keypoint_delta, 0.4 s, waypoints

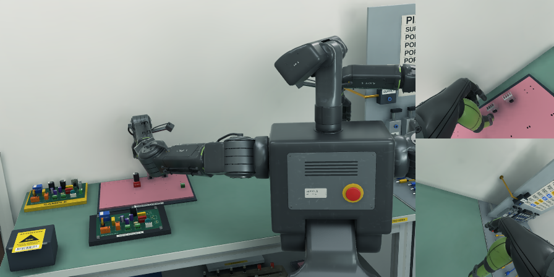R 374 507 1626, 0 100 0, 40 0 92, 96, tips 15 -12 123, 21 106 124, 4 106 125, -13 107 122, -28 104 102. L -268 677 1838, 1 100 -1, 18 -1 -98, 19, tips 15 -23 124, 15 -71 125, 7 -43 74, -10 -40 66, -21 -39 60. Base. Camera 1559, -2 30 95, 100 7 0

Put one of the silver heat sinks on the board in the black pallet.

R500499499500500499498501501 L500501500498499507500499498t500500500i500499500m500500500r500500500l499499499 B500500500
